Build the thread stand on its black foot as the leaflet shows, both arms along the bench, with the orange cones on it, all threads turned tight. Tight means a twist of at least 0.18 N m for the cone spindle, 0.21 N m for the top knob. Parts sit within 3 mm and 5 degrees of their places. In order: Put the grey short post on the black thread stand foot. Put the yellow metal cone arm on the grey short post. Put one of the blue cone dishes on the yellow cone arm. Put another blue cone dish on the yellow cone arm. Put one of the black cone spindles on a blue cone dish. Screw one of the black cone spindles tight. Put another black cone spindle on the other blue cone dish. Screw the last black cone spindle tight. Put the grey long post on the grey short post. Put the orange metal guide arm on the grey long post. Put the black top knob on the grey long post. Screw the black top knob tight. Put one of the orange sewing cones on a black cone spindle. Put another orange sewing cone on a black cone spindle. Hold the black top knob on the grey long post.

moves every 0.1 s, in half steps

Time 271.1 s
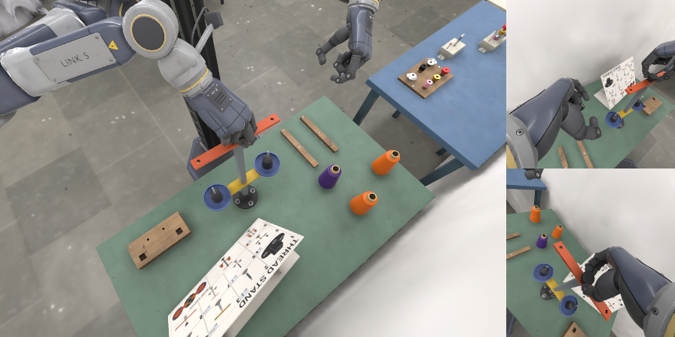C566 R492609321499600501580501441025t515527624i524567625m506566625r490541558l479540552e397568309 L542606359443579476462500592023t517480607i517427608m506456574r490460566l479461560e575614457

R501498502500598500500t502515497i499494499m500493498e620494461
R501498502500602500500t501507498i499497499m500497499l500500501
R500498504499602503500t500499500i500501500m499500500r500500501e627450490
R498498505499576503500t500498500i500502500m500502500e590456501
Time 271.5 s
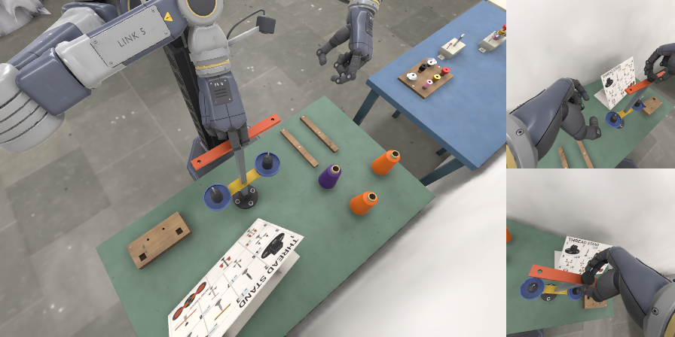C566 R492609321500600501526501404025t515526624i524567625m506566625r490541557l478541552e423562304 L542606359443579476462500592023t517480607i517427608m506456574r490460566l479461560e576614457

R497498504499534503500t501497500i500503500m500503500
Rt501497500i500504500m500504500
Rt500495500i500504500m500505500r500500502l500500501
Ri500503500r500500504
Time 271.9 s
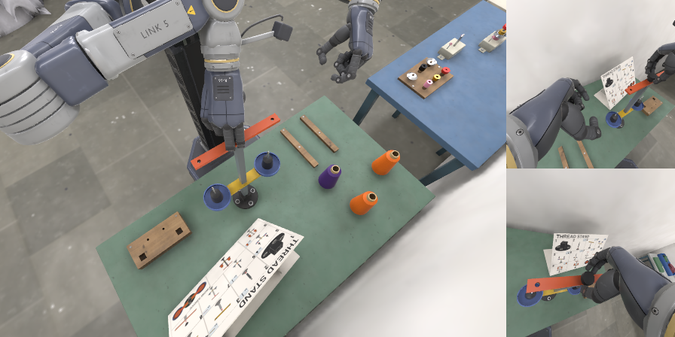C566 R492608321499600500502500400034t515522624i524571625m506571625r490541558l478541553e428559304 L542606360443579476462500592023t517480607i517427608m506456574r490460566l479461560e576614457

Ri500502500r500499503l501497503
Rr500500502l501498504
R499500503r500500502
R496502502499490498500r500500502l500500502
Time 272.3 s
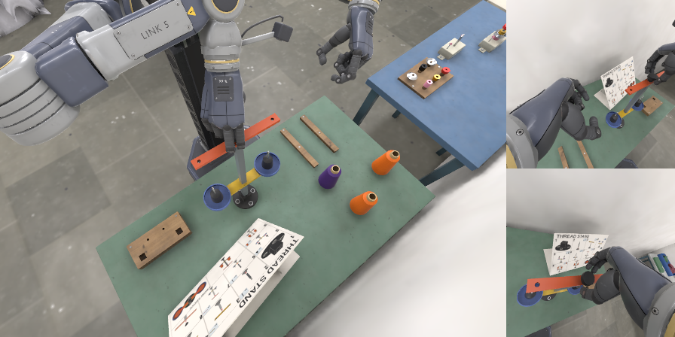C566 R492609321499600501502501400039t515520624i524573625m506573625r490540562l479539557e428559304 L542606359443579476462500592023t517480607i517427608m506456574r490460566l479461560e576614457

R496502502501452497500r500500502l500500502e450536496
R496500500502418499500r500500502
R495498498500406500500r500500502
R496498500499406498500r500500502l500501501
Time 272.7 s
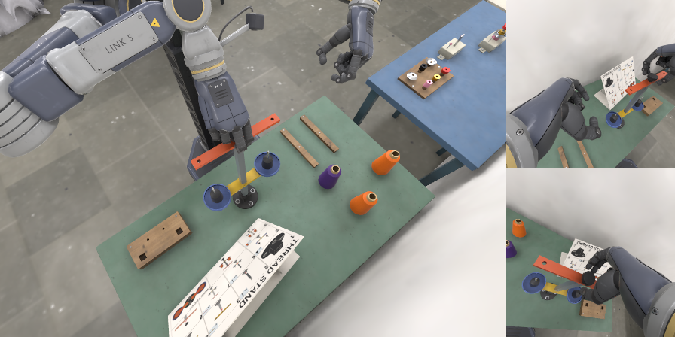C566 R492609321499600501552502415039t515520624i524573625m506573625r490540565l479539559e411569304 L542606359443579476462500592023t517480607i517427608m506456574r490460566l479461560e576614457

R496500502501406497500
R498500501501404497500
R500498500501404497500
R500498500499404498500
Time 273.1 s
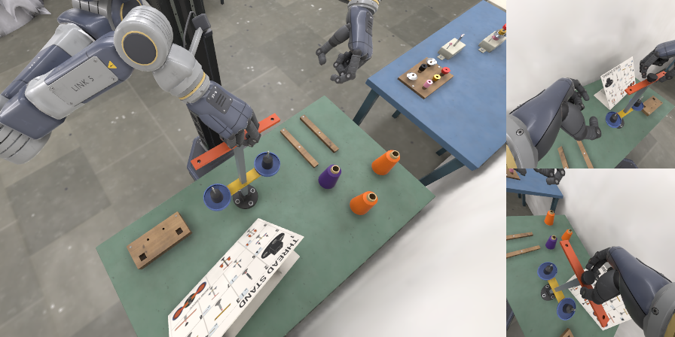C566 R492609321499600501596501471039t515520624i524573625m506573625r490540566l478539559e397587309 L542606359443579476462500592023t517480607i517427608m506456574r490460566l479461560e576614457

R498500501499400498500
R499500503500398500500
R499500503500398500500e549512482
R499500503499398498500t500502500i500499500m500498500e556492478
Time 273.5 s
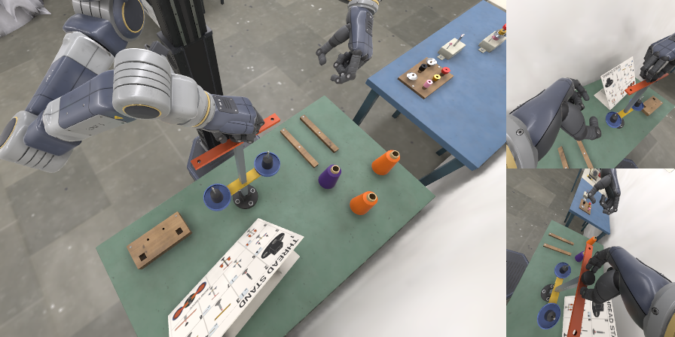C566 R492609321499600501589500546039t515519624i524573625m506573625r490540566l479539559e403594308 L542606359443579476462500592023t517480607i517427608m506456574r490460566l479461560e576614457

R498498501499398498500t500505500i500496500m500495500
R499498503500400500500m500495500e576470477
R499500503500430500500t500505500i500496500m500495500e546460484
Rt500504500i500496500m500496500
